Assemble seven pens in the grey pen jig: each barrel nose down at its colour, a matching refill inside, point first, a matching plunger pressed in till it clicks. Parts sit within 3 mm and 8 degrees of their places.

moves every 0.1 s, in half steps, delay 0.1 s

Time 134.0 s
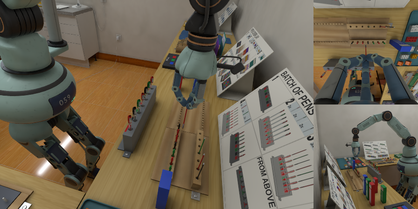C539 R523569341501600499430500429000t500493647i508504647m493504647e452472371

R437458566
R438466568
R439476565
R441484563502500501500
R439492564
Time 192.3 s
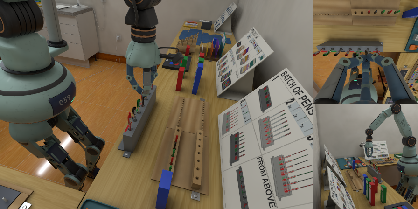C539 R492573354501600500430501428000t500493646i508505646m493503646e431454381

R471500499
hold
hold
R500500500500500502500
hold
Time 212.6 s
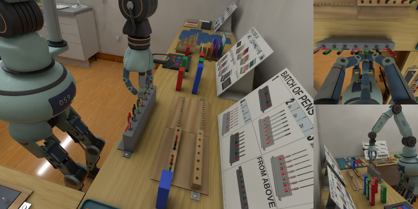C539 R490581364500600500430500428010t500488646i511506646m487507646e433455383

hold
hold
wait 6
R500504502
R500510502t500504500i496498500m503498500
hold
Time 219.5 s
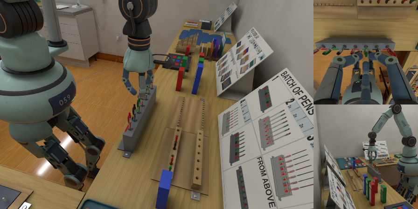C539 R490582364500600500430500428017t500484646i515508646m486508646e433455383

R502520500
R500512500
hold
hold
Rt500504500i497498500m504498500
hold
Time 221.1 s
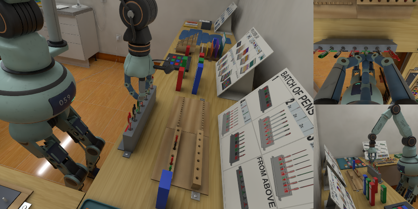C539 R490586364500600500430500428002t500491646i508505646m493503646e436457382

R500508500
R500510500i491494494
R500510500t500506497
Rm511496494
R502506500
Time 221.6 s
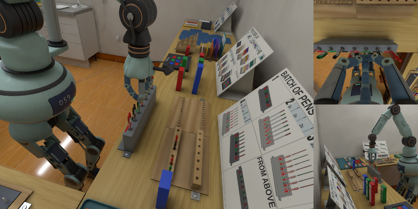C539 R490587364500600500430500428001t500492646i508505646m493503646e437457382

R502498500
R502490500
R502486500
R502484500
R500488500
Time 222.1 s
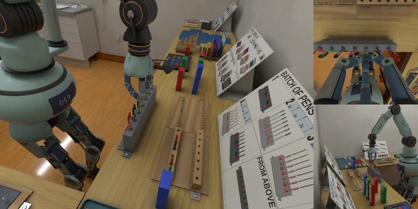C539 R490585364500600500430500428001t500492646i508505646m493503646e435457382

hold
hold
hold
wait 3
R500510500
R500518500t500505497i494494496m509498496
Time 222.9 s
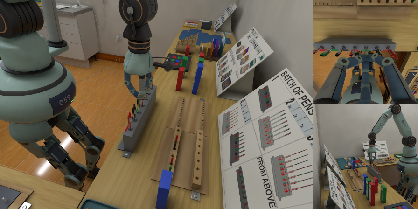C539 R490584364500600500430500428001t500492646i508505646m493503646e435456382

Rt500502499i498498499m503499499
R502504500t500499500i501501500m499500500
Rt500497500i503502500m497501500
R500502500t500495500i504502500m496502500
Rt500493500i506503500m494505499
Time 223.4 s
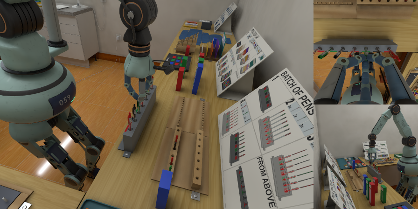C539 R490586364500600500430500428004t500490646i509506646m491504647e436457382

Rt500495501i504502501m495504500
hold
R500496500
R500474500499500496500
R501448498498498492500
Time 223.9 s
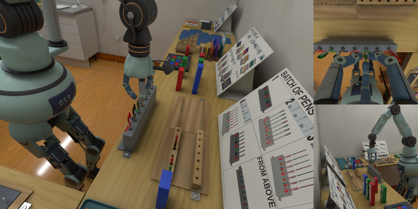C539 R490586364500600500430500428017t500484647i514509647m486508646e436457382

R511430493495498489500
R525428484495500487500
R552458467
R575494454500502498500
R585528449500502502500
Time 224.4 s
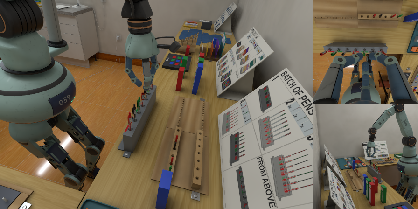C539 R496571360509600497431504428017t500484647i514509647m485508646e428452384

R581548452501502504500
R571564459501502506500
R565576462502500508500
R554584467502500508500
R541586474502500508500
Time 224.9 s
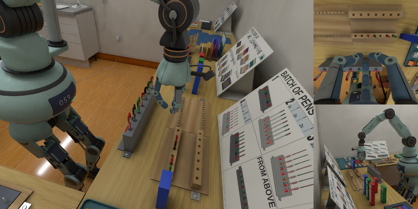C539 R517584348503600499430501429017t500484647i514509647m485508646e450469374

R525574486
R511560493
R502532500
hold
R500502500
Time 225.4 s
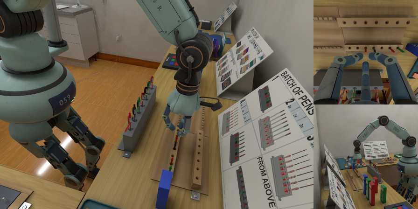C539 R523601344499600500430499429017t500484647i514509647m485508646e461483369

hold
R500500500
hold
hold
hold
R502514500
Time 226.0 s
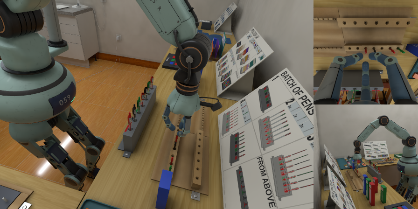C539 R523602344500600500430500429017t500484647i514509647m485508646e461483369

R502526500
R502530500
R502526500
R500526502
R500522502
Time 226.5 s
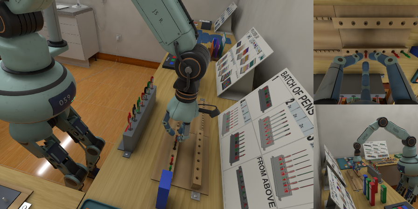C539 R523608344499600500430500429017t500484647i514509647m485508646e463486369

R500512500
hold
hold
R500500500t500505500i495497500m504498500
hold
Rt500505500i495497500m504498500
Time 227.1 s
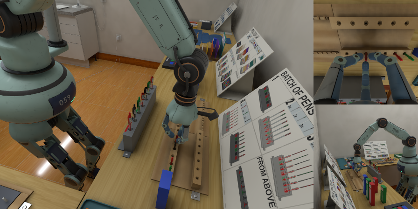C539 R523610344500600500430500429013t500486647i513508647m487507647e464488368

Rt500505500i495497499m504498500
Rt500505500i495497500m504498500
Rt500505500i495497500m504498500
Rt500501499i499499499m502499499
Rt500505497i494496495m507496496
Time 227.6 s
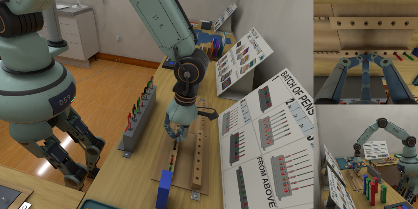C539 R523610344500600500430500429003t500492647i507505648m490505647e464488368

R500502500t500508494i489493491m512493492
Rt500511494i486492491m514492491
Ri487493492
hold
Rt500509495
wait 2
R500478500
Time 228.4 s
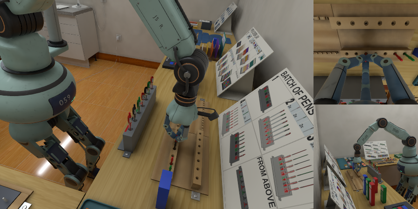C539 R523611344500600500430500429000t500493646i506503646m491505646e464488368

R497454503
R485436514
R473428525
R463424535
R456422541i488495493
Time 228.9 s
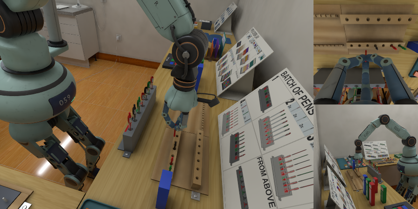C539 R520598347500600500430500429000t500493646i506503646m491505646e458478371

R451426546
R448430549
R444440552502500501500
R443452554
R441466557
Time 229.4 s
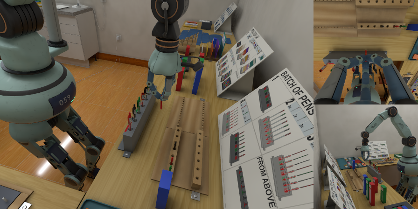C539 R507578359500600500430500429000t500493646i506504646m491505646e442461380

R441476557
R450488549
R462496538
R478500521
hold
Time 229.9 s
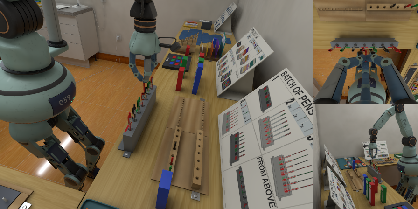C539 R493573373500600500430500429000t500493646i506504646m491505646e428452387

R500500500
hold
hold
hold
hold
R504508501
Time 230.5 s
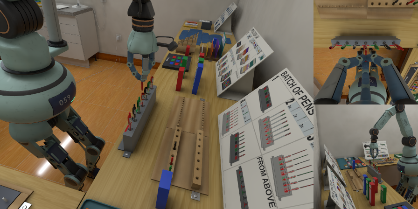C539 R492573374500600500430500429000t500493646i506504646m491505646e428452388

R506514501
R504514501
R500512502i488495493m514491491
R498512500
R498510500
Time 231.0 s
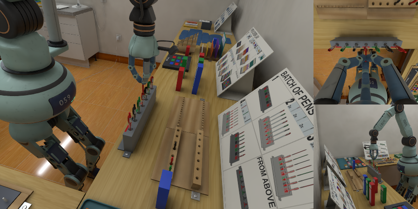C539 R492576374500600500430500429000t500493646i506504646m491504646e430453387

hold
hold
R500500500
hold
R500502500
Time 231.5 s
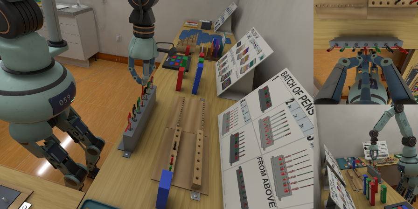C539 R492577374500600500430500429000t500493646i506504646m491504646e431453387

R500510500
R500516500
R502520500
R502520500t500507496i491497495m511494493
Rt500502499i497499499m504498498
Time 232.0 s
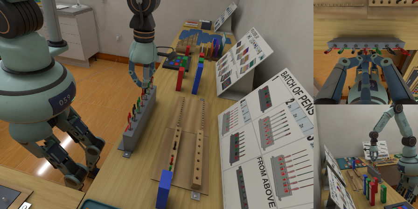C539 R492581374500600500430500429000t500493646i506504646m491504646e433454387

Rt500499500i501500500m499500500
Rt500497500i503501500m497501500
Rt500495500i504502500m496502500
Rt500492500i507504500m494504500
Rm496503500
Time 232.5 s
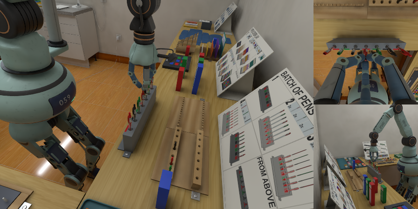C539 R492581374500600500430500429008t500489646i509505646m488506646e434455386

Rt500496500i504502500m498502500
hold
hold
R500502500
hold
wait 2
